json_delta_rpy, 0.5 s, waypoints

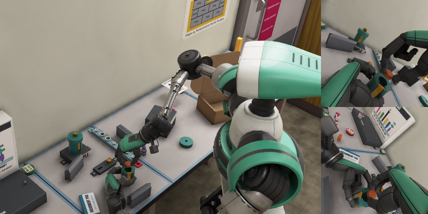R 392 -152 100, 0 -8 -100, 100 3 0, 17, tips 15 30 124, 24 61 125, 6 63 125, -10 42 56, -22 41 51. L 392 -150 38, -54 -78 -30, -82 57 0, 46, tips 15 -15 124, 24 -76 125, 6 -77 125, -10 -43 56, -22 -42 51. Base. Camera 345 1024 1220, -3 -81 -58, -100 -3 9

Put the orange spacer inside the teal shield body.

{"right": {"position": {"x": -0.8, "y": 2.0, "z": -1.3}, "rotation": {"roll": 0.0, "pitch": 0.1, "yaw": 0.5}, "grip": 0.02, "thumb": {"thumb_x": 0.1, "thumb_y": 11.1, "thumb_z": -3.0}, "index": {"index_x": -0.9, "index_y": -4.6, "index_z": -1.3}, "middle": {"middle_x": -0.2, "middle_y": -6.8, "middle_z": -2.8}, "ring": {"ring_x": -0.1, "ring_y": -0.2, "ring_z": 0.1}, "little": {"little_x": 0.3, "little_y": 0.0, "little_z": 0.0}}, "left": {"position": {"x": -0.3, "y": 0.2, "z": 0.3}, "grip": 0.33, "thumb": {"thumb_x": 0.0, "thumb_y": -11.3, "thumb_z": -0.9}, "index": {"index_x": -0.8, "index_y": 6.4, "index_z": -0.8}, "middle": {"middle_x": -0.2, "middle_y": 5.1, "middle_z": -1.2}, "ring": {"ring_x": 0.3, "ring_y": 0.6, "ring_z": 0.2}, "little": {"little_x": 0.7, "little_y": 0.9, "little_z": 0.4}}, "base": {"forward": 0.0, "left": 0.1, "turn_left": 0.0}}
